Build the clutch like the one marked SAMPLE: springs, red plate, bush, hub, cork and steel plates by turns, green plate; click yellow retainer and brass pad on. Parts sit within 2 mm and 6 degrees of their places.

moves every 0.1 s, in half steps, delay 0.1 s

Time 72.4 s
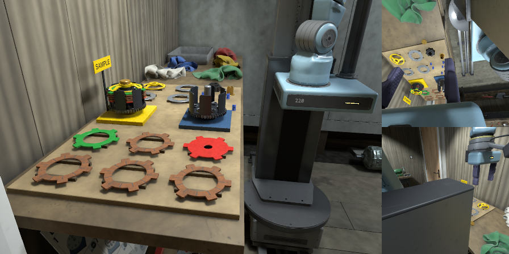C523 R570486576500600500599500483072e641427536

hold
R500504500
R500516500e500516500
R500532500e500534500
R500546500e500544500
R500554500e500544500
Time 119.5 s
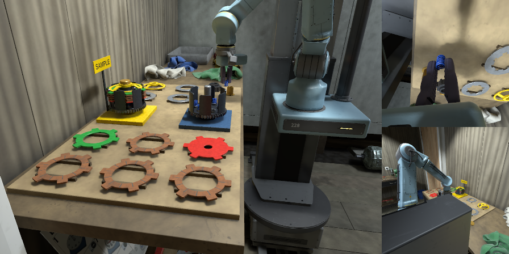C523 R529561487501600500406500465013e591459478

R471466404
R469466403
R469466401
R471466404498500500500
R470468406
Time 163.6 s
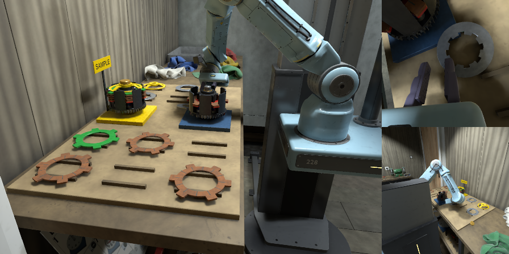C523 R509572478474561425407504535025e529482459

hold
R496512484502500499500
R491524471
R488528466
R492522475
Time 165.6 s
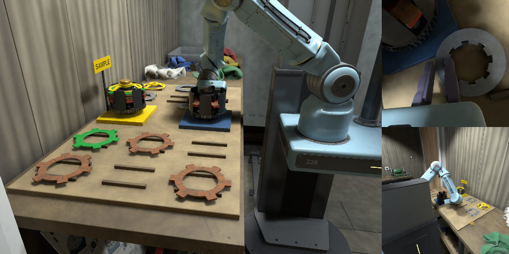C523 R507575471475562426407504536017e527485453

R502400500508490500500
R506404491508490500500
R506444491
hold
R498502500
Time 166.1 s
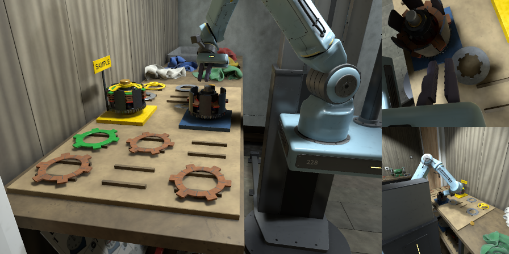C523 R508554470480567429404502529012e541470446

hold
R500502500
R500516508
R499536518498498501500
R497558528493496502500
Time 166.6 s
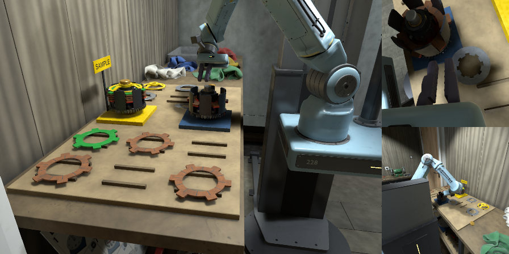C523 R508555471480567428404502529012e540471447

R495574536491494504513
R496568532493496502500
R498548524496498501500
R499524512498498501500
hold
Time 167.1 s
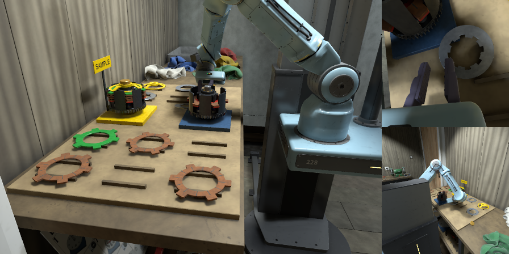C523 R507571478481562424403502525025e529483460

hold
hold
R496512484
R491522469
R490524467502500499500
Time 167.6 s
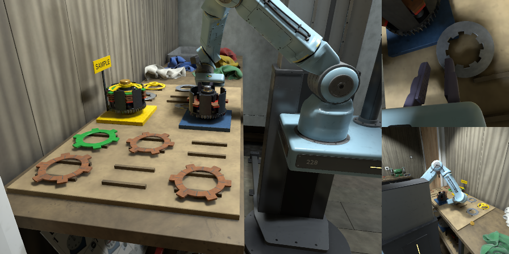C523 R507573478481561423403501525025e528484460

R492520473
R496512484
R501506494
hold
hold
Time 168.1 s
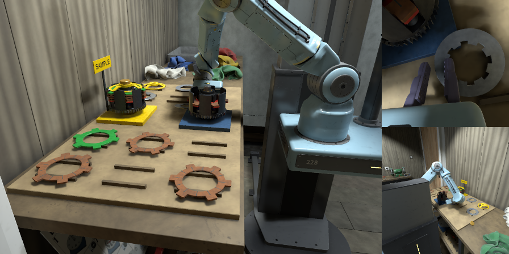C523 R505577472482562424403502525025e525486456

R500498500500500500485
hold
hold
hold
hold
